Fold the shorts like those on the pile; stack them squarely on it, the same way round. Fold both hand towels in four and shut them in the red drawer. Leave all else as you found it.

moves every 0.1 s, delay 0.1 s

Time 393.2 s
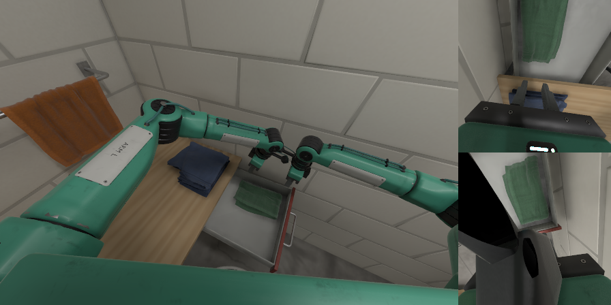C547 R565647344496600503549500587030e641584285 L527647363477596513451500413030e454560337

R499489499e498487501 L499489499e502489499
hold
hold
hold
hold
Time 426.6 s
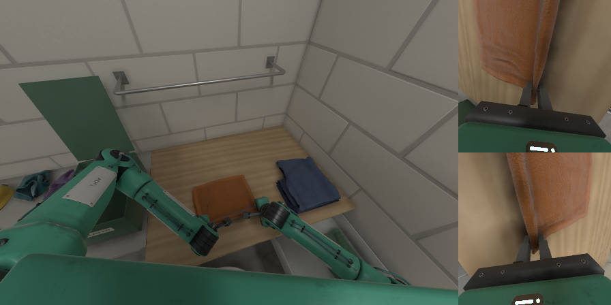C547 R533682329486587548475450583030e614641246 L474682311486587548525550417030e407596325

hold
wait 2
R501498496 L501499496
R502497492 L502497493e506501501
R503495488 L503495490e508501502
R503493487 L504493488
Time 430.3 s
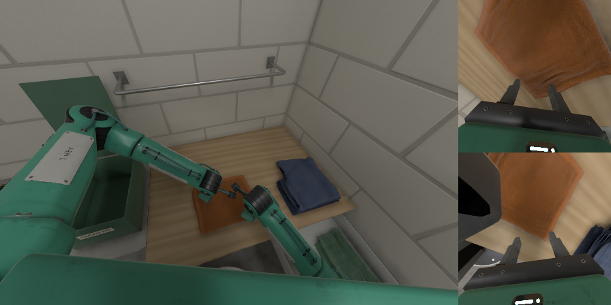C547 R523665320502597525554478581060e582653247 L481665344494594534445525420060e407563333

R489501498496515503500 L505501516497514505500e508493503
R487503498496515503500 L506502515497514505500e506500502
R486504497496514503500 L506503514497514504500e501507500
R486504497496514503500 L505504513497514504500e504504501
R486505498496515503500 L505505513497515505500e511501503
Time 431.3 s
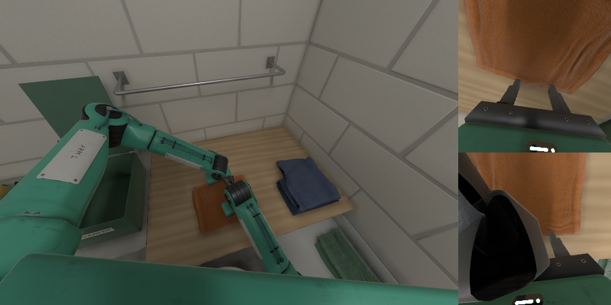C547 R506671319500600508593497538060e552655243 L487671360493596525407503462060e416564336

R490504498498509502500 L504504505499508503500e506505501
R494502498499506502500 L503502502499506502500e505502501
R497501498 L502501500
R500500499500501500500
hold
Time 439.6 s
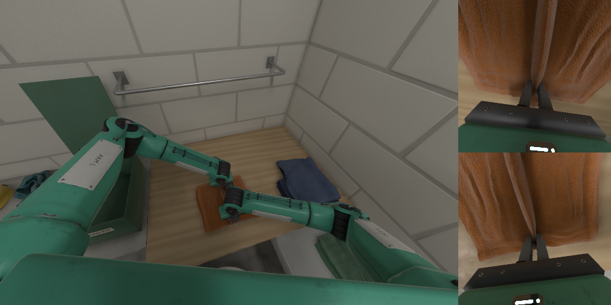C547 R503685319498600505596500529009e595627294 L489684363493596525404500472014e421574336

hold
hold
hold
hold
L499503499
hold
hold
L499502499
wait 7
R500498499 L499499499
R500493499 L499494499
R500486499 L499487498
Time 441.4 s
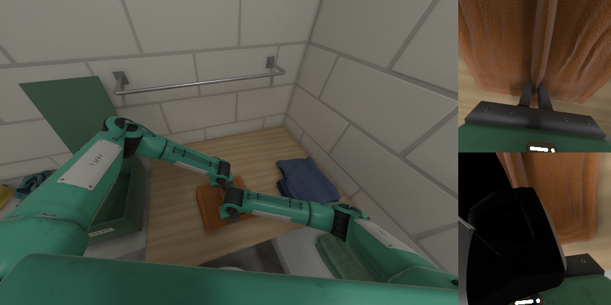C547 R503685319498600505596500529009e595627294 L489684363493596525404500472014e421574335

R500479499 L500481498
R500475499499501500500 L500476499499499500500
R500472500 L500472498
R499470500 L500471498
R500470500500499499500 L500472499500500501500
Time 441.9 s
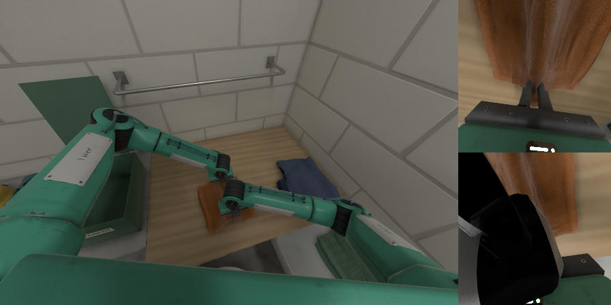C547 R503672319498600504596501529009e595624296 L489672362493597524404500471014e418567336

R501470500500498499500 L500470499500498501500e499481501
R502469500500498500500 L500468499500497500500e496480500
R503468500500498500500 L500468499500497500500e494481500
R504469500500497500500e505479516 L500469499500497500500e496482499
R505474500500496500500e509473519 L500474499500497500500
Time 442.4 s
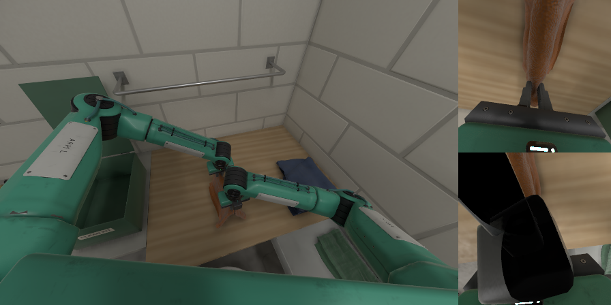C547 R505653320498600505594500533009e596616304 L489653362491597524406500466014e414554335

R506478501500495500500e509478514 L499478499500496500500
R507481502500492500500 L500481499500492500500
R508484503500488500500 L501483499500488500500
R511485505500487500500 L501485499500487501500
R513485507500487500500 L502486499500487501500
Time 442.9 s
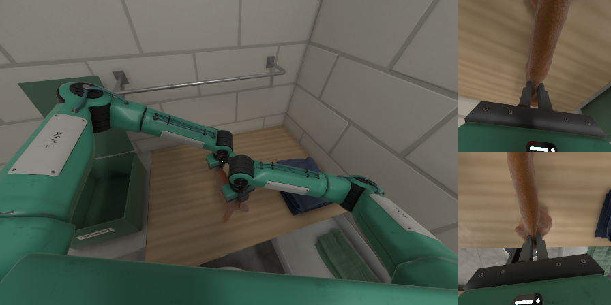C547 R508644321498600505588500547008e600608308 L489644362488597522412500453013e414549335

R514486509499486500500 L503486499500487500500
R516487511500486500500 L504487499500487500495
R518488513500487500500 L504488499500487500495
R520489514500487500500 L505488500501487500500
R522490515500486500500 L505489501501487500500e511496502
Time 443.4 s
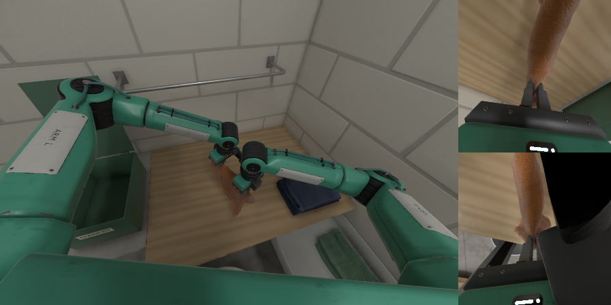C547 R518636329496600503572500569008e610598308 L491636362482597518428500430009e417546335

R523491516500486500500 L506491500500487500500e512496502
R525492519500487500500 L506493500500486500500
R526494519500487499500 L507494500500486500500
R524495518501488499500 L506495500500488500500
R521496516501489500500 L505497500500490500500
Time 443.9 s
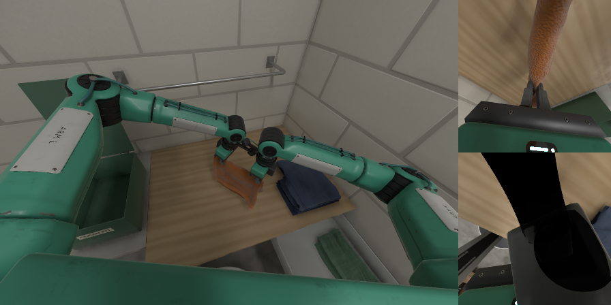C547 R532633339496600502553500585008e620591304 L494633363478597513448499415009e422545336

R516498512500492500500 L504498499500492500500
R511499508500495500500 L503499499500494500500
R506499503
R501499500500499499500
R499499499500499499500
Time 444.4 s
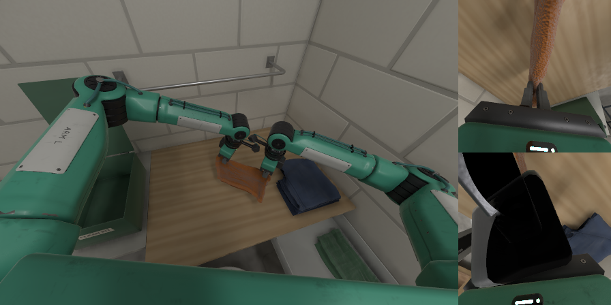C547 R537633343495600502546500589008e623589302 L496633363477597510455499411009e424546337

hold
hold
hold
hold
hold
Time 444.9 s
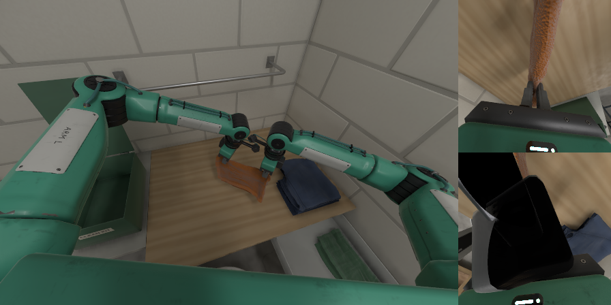C547 R537633344496600502545500589008e623589303 L496633363477597511455499411009e424546337

hold
hold
hold
hold
hold
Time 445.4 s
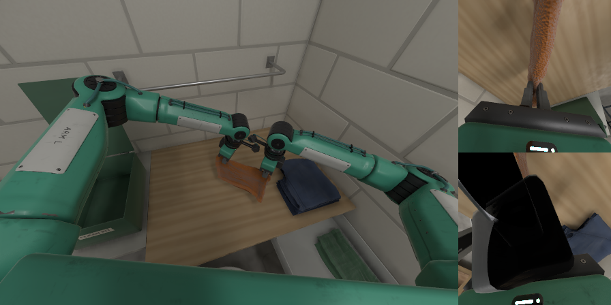C547 R537633344496600502545500589008e623589303 L496633363477597511455499411009e424546337

hold
hold
B500500498
B500500490
B500500479
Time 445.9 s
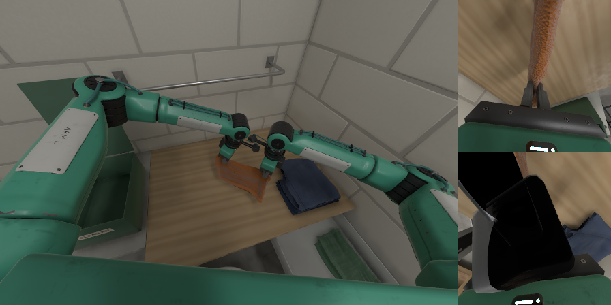C547 R537633344496600502545500589008e623589303 L496633363477597511455499411009e424546336

B500500468
B499500459
B499500450
B500500441
B500500434
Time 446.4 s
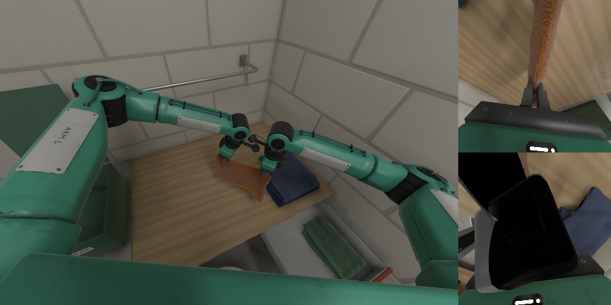C547 R537633344496600502545500589008e621589306 L496633363477597510455499411009e421546335

B499500429
B499500425
B499501423
B499501422
B499500425
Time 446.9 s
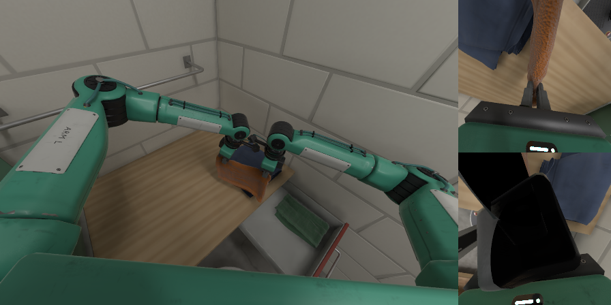C547 R537633343496600502545500589008e623589303 L496633363477597510456499410009e424546337

B500500427
B500500431
B499500436
B499500444
B500500454
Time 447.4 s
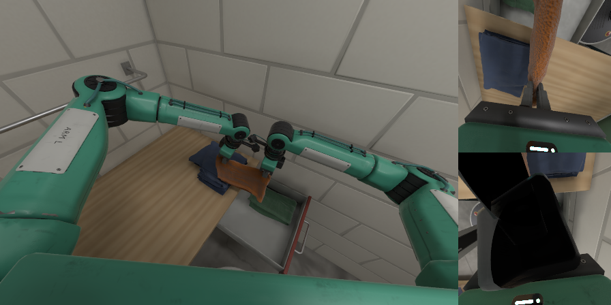C547 R537633343496600502545500589008e621589305 L496633363477597510456499410009e421546335

B500500463
L498499500500500500500 B499500473
B500500483
B500500493
hold
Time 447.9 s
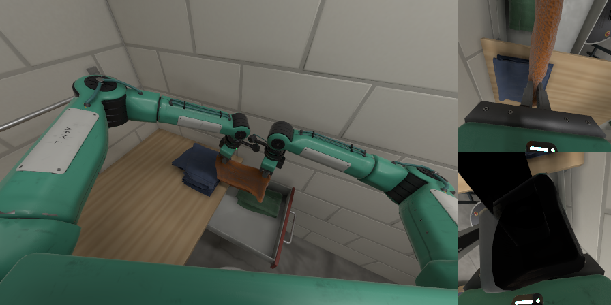C547 R537633344496600502545500589008e623589303 L496632363477597510456499410009e424546337

hold
hold
hold
L500499499500500500500
hold
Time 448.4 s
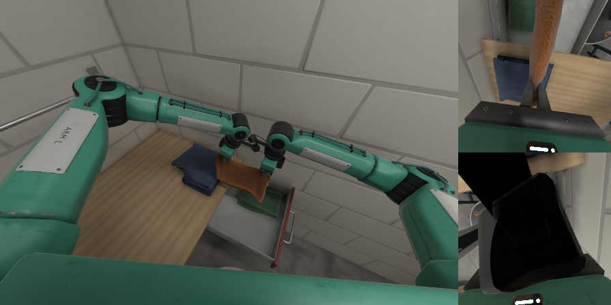C547 R537633344496600502545500589008e623589303 L496632363477597510456499410009e424546337

L499499499
R500499498 L500499498
R504500497502500499500 L504500497502500499500
R510502495503500498500 L509502495503500499500
R516504493504501498500 L515505493504501498500
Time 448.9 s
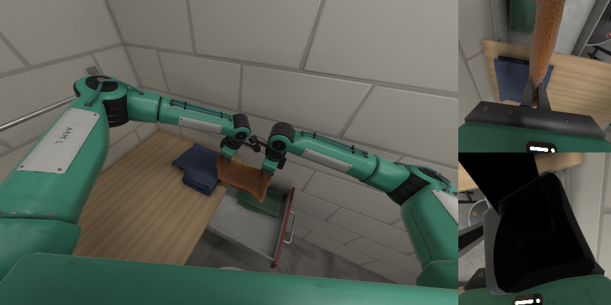C547 R540633343497600504544497590008e625589301 L498633362478597512457501410009e426546337

R520507491505501498500 L520507491506501497500
R522509490507500497500 L522508491508501497500
R523511490508500496500 L523511491508501497500
R521511491508501496500 L521512491508501496500e518505501
R518513492507501496500e513501484 L518513493508501496500e516506501
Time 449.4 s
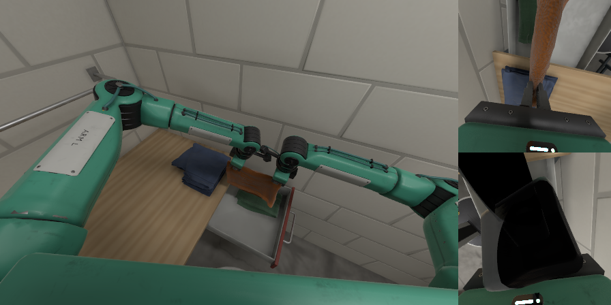C547 R550638339502599516545485588008e633589293 L509638359483596523456514411009e432549338

R514514494507500496500 L514514495508501496500
R511514497508500496500 L511515497509500496500
R508517498510501495500 L508517498510500495500
R507517499511501494500 L506517499511500495500
R505519499511500494500 L505519500511500495500
